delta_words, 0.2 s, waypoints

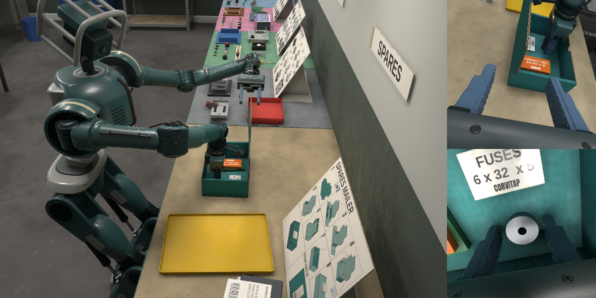R -24 924 1231, 0 100 0, -6 0 -100, 49. L 104 741 1510, -8 47 -88, -100 -3 8, 60. Base. Camera 944, 0 54 84, 100 0 0

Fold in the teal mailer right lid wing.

R up 31 open 1 L left 1 down 4 near 28 ccw 1 tipright 2 close 10 B500500500
